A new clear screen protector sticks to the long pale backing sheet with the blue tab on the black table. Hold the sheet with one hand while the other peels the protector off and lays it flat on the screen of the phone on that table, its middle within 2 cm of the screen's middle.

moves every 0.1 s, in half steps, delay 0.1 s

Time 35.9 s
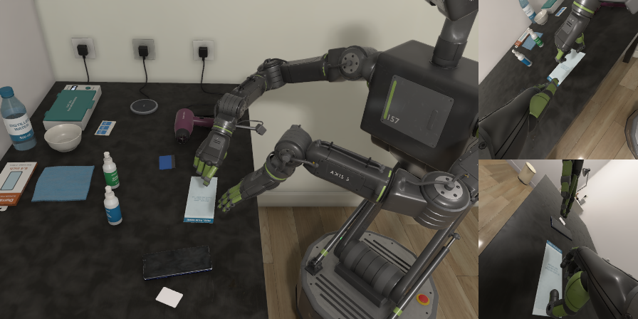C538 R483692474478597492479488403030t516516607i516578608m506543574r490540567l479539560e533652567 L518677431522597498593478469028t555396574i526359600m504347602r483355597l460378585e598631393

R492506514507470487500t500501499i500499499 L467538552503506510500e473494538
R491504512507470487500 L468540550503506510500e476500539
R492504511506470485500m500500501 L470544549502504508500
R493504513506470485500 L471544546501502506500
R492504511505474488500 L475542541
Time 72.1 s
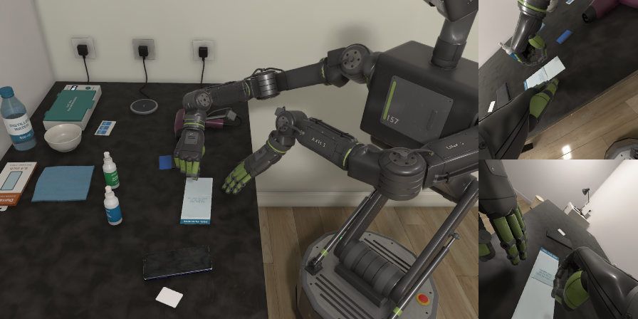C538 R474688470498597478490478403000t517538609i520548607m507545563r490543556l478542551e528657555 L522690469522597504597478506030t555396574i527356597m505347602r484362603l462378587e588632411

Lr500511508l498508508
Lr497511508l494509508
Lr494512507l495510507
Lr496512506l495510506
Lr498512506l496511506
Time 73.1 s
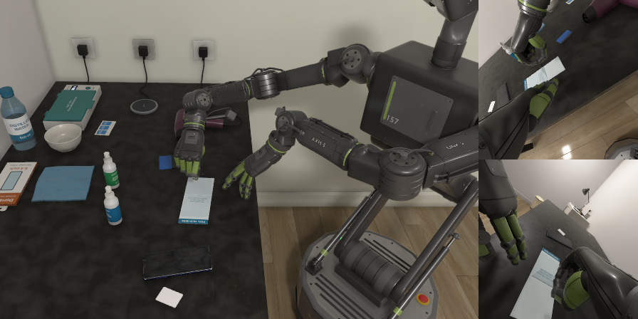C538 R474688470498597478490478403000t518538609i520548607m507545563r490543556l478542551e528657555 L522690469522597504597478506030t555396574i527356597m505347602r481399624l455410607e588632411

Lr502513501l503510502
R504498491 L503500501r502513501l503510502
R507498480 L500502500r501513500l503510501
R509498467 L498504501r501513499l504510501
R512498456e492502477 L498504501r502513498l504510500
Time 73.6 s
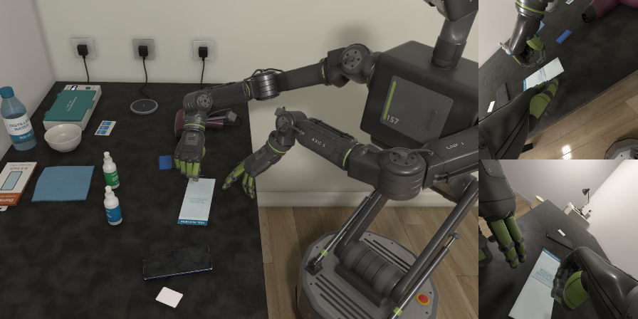C538 R474688467498597478490478403000t518538609i520548607m507545563r490543556l478542551e527658552 L522691469522597504597478506030t555396574i527356597m505347602r484421625l460426611e588632412

R518498451 L497506502r502512498l504510500
R527498453 L496506500r502512497l503510499
R541498466 L497508502501502502500r502512496l503510498
R553496484 L497506502r501512496l503510498
R555498497 L497504502r501511495l504510497
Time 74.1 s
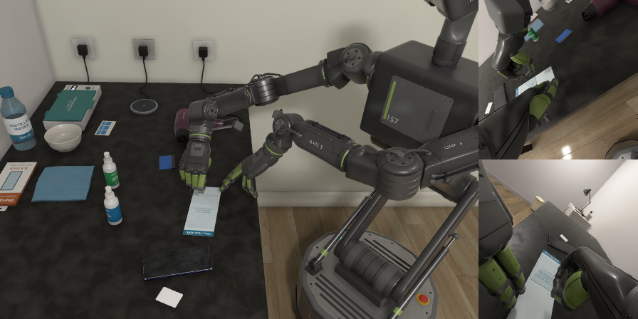C538 R482688456498597478490478403000t518538609i520548607m507545563r490543556l478542551e527659550 L520693469522597505597478505030t555396574i527356597m505347602r487441621l466443610e588634413

R547498499 L497504502500500500500r501511495l504509497
R537498500 L498504501r502510494l504509496
R525498500 L500502500r502510494l504508496
R515498498t505520489i504484484 Lr501509493l502508495
Lr501509493l501508495
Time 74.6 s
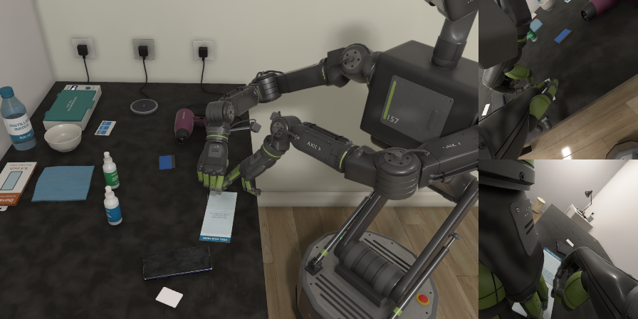C538 R491689456498597478490478403000t518538609i520548607m507545563r490543556l478542551e529659554 L519695470522597505597478505030t555396574i527356597m505347602r490458612l473456604e587634415

Lr501509492l501508495
Lr501508492l500508495
Lr501507492l500507494
R502496499504502500500 L506498490502502499500r501507491l500507494
R503494496509502500500 L510498476502506499500r501506491l499507494
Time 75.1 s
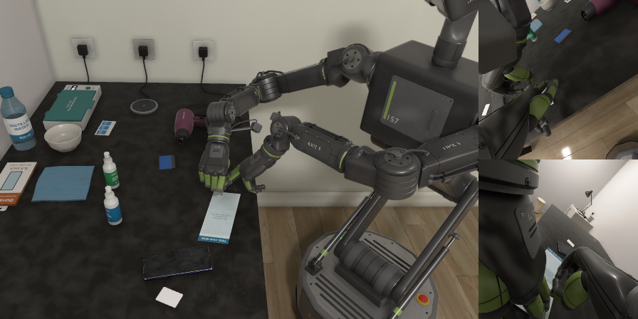C538 R492689456498598478490478403000t519537610i520548607m507545563r490543556l478542551e528659554 L519695469522597505597478505030t555396574i527356597m505347602r491472599l479463597e588635414

R502494492515504498500 L513498458499508498500r501505492l498507493
R501494490522504499500 L517500447499510498500r501503494l500507493
R502494492520504498500 L515500453501510497500r500501495l501506493
R502494495513504499500 L514498467501508497500r500500496l501503495
L507498484r500500496l501501496
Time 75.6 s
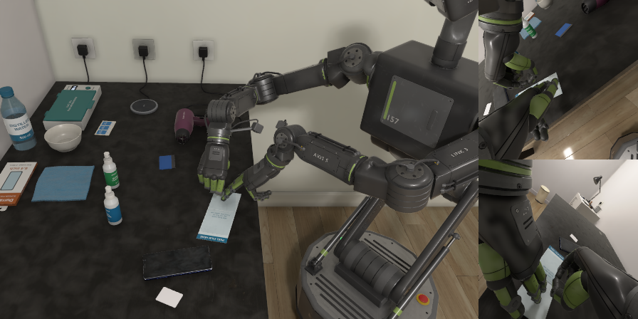C538 R492688454499600493486493401000t519537610i520548607m507545563r490543555l478542551e525657547 L522695458524597503597476497030t555396574i527356597m505347602r492478587l478473586e592635404

Lr500500496l500500497
Lr500499496l500500497
R502498499 Lr500499497l500500497
L503498498r500499497l500500497
L504500495r500499496l500500496
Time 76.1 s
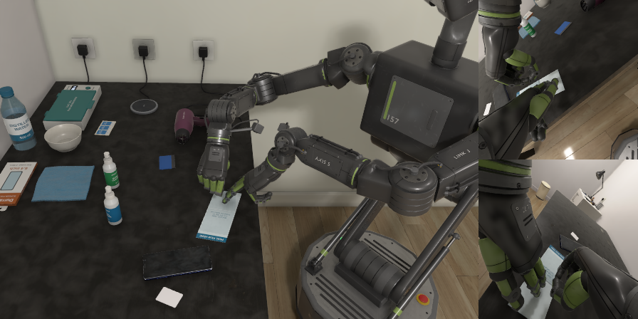C538 R491688454499600495485495401000t519537610i520548607m507545563r490543556l478542551e524657547 L523695457525597503597476496030t555396574i527356597m505347602r492477581l479474581e592635404

L503502494
L502506492r500499497l500500496
L501506490r500499497l500500496
Rt502519489 L501506490500500500500r500499497
L504496503r500499497l500500497
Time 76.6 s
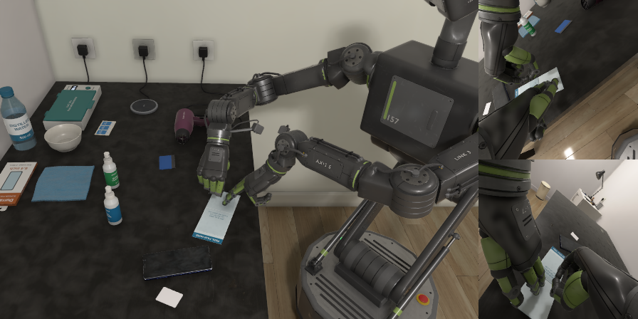C538 R491688454499600494485494401000t519538610i520548607m507545563r490543555l478542551e524657546 L523696456524597503597476495030t555396574i527356597m506346601r492475575l479474574e593636403

Lr500499497l500499497
L502494503r499499497l500499497
Lr499498497l500499497
Lr500498497l500499497
Ri504483483 Lr500498497l500499497
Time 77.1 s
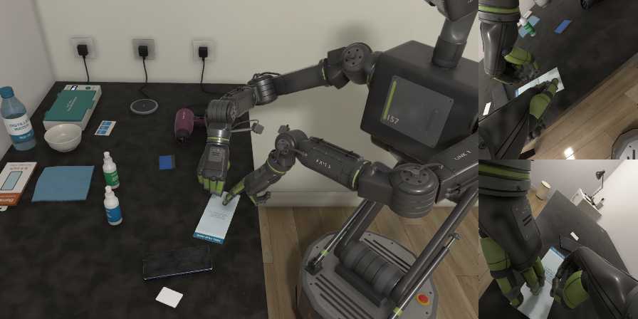C538 R491688454499600495485494401000t519538610i520548607m507545563r490543556l478542551e524657547 L523696456524597503597476495030t555396574i527356597m505347602r491473570l479473569e592636403

Rt501511495i502490492 L503500498r500498497l500499497
Rt500501499i500499499 L503508498r500498497l500499497
Rt500498500i500502501 L505518497r500498497l500499497
Rt500496500i499504501 L510524497r500498497l500499497
R502494499t500492498i498511501m500500502r500499502l500499501 L512532498r499498497l499499497e508536502
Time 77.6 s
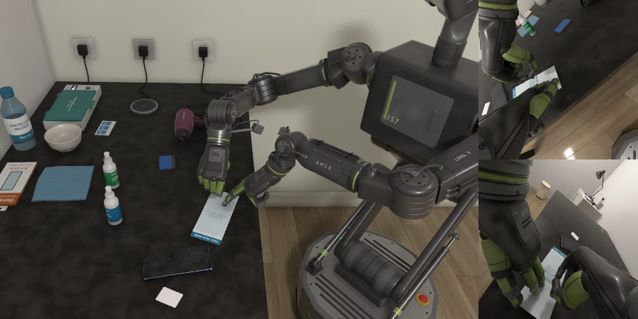C538 R491688454499600495485495401000t519536611i520549607m507545563r490543555l478542551e524657547 L523698456523597503597477495031t555396574i527356597m505344599r491469565l479471564e593638402

Rt499484497i498519500m500499506r500498504l500498504 L514540497r499498498l499499498e511542503
R502490499t498487495i498515500m500497505r500498507l501498506 L518546495r499498498l499498498e509536504
R500486500t497489496m499499507 L519548494m498508511r500498498l500498498
Rt496495495m499501506 L519548494m498509513r500497498l500498498
R497484502r500500502l500500502 L517542493r500497498l500498497
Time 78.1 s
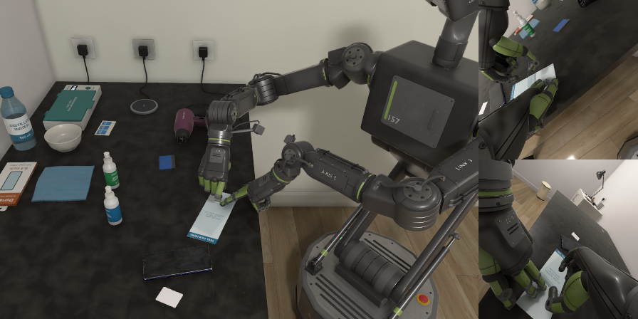C538 R492688454499600495486495401022t519518609i517568608m506542571r490541562l479539556e524657546 L524704456516599503599484494038t555396574i527351590m507336586r490466562l478468560e596645401

Rt496500495r500500502 Lr500497498
Rt500505499r500500502l500500502 Lm498511517r500498498l499498498
Rt501506500r500500502 L510530494l499498498
Rt501505501 Ll499498498
Ll499498498
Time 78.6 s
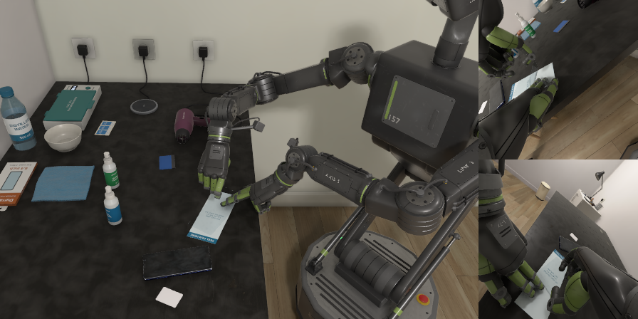C538 R492686454499600494485494401018t517523606i517568608m506544574r490541565l478539559e524657546 L525705456514599504599486495039t555396574i527350587m506335584r490462559l477465557e597645400

R499500498
Ll500499499
hold
hold
R496502497
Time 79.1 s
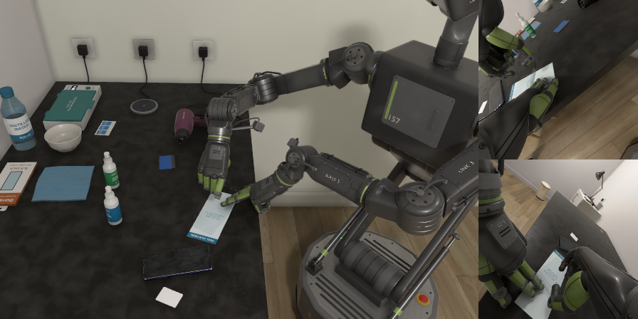C538 R492686454499600494486494401016t517525606i517568608m506544574r490541566l478539559e524657546 L525705456514599504599486495039t555396574i527350587m506335584r490462559l476463555e597645400

hold
hold
hold
R501500506496506500500
R503498514490514503500
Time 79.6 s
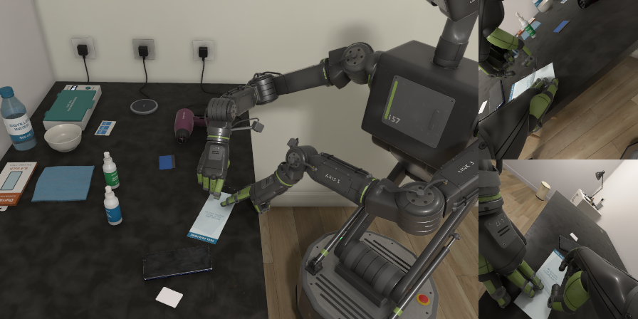C538 R492687455499600493484493402016t517525606i517568608m506544574r490541566l478539559e525657548 L525705456514599504599486495039t555396574i527350587m506335584r490462559l476463555e597645400

R506496524486520503500
R508496527483522503500
R507502526482522505500
R507506521479522507500
R506510515479520507500
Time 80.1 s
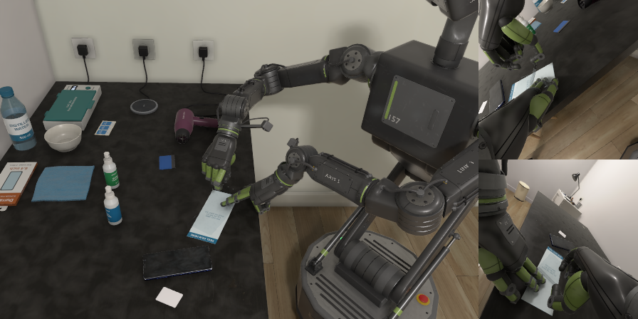C538 R493686461491597478466476409016t517525606i517568608m506544574r490541566l478539559e532655563 L525705456514599504599486495039t555396574i527350587m506335584r490462559l476463555e597645400

R505514509480518509500
R500520500482516508500
R497522495487512505500
R494522490493506504500
R492520486497502502500
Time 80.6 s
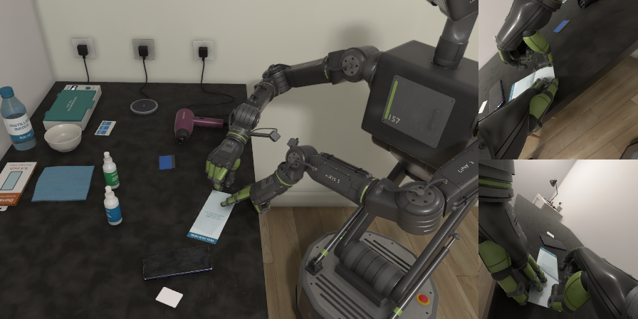C538 R493691461482592466457461419016t517525606i517568608m506544574r490541566l478539559e538660568 L525705456514599504599486495039t555396574i527349587m506335584r490462559l476463555e597645400

R493518488498502501500
R494512490498502501500
hold
hold
hold
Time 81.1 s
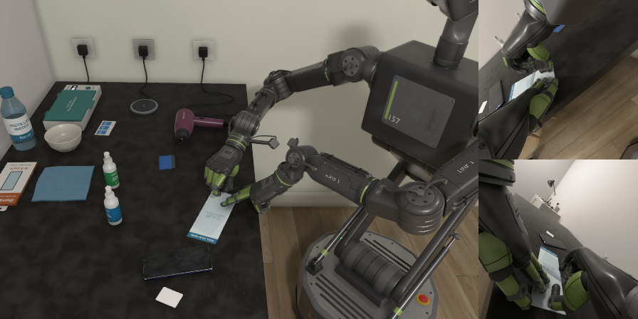C538 R492694459481591464456459420016t517525606i517568608m506544574r490541566l478539559e539663566 L525705456514599504599486495039t555396574i527349587m506335584r490462559l476463555e597645400

Rt500503500i500495500
hold
Rt500503500i500495500
Rt501503500i501495500
Ri501495500
Rt500503500i501495500
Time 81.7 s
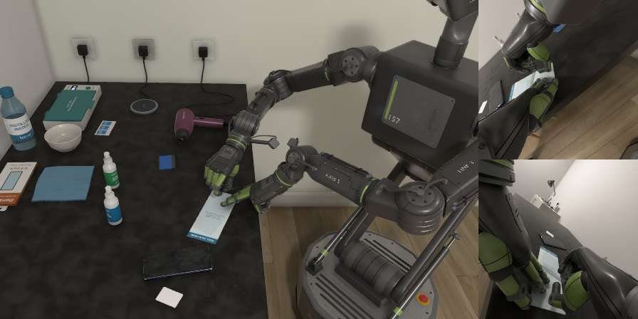C538 R492694459481591464456459420008t518530606i518561608m506544574r490541566l478539559e539663566 L525705456514599504599486495039t555396574i527349587m506335584r490462559l476463555e597645400

Rt500503500i501495500
Rt499503500i500495500
Rt500503500i500494500
Rt500504500i500495500
Rt500504500
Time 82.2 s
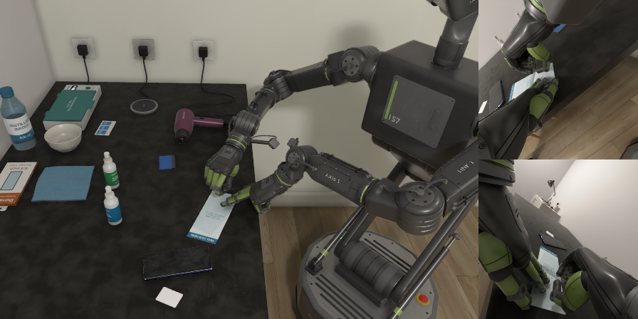C538 R492694459481591464456459420000t517535607i519553609m506544574r490541566l478539559e539663566 L525705456514599504599486495039t555396574i527349587m506335584r490462559l476463555e597645400

Ri500497499
Rt500503500
R499502498t500504500i500499499
Rt500505499
Rt500505499
